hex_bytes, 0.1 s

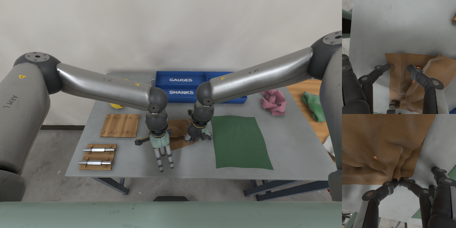R 112 649 309, -1 100 -1, 92 1 38, 0, tips 0 -10 143, 23 77 145, 0 7 143, -23 77 145. L -48 635 267, 0 100 0, -30 0 95, 36, tips 0 28 145, 23 -103 129, 0 -26 147, -23 -102 129. Base. Head 0 54. Camera 665, 0 81 58, 100 0 0

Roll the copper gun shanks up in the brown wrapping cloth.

800800800800800800FFF80080080080080080080080080080080080082380B80C7E77F97E1B75800800800800800800800800800800800800800800800800800
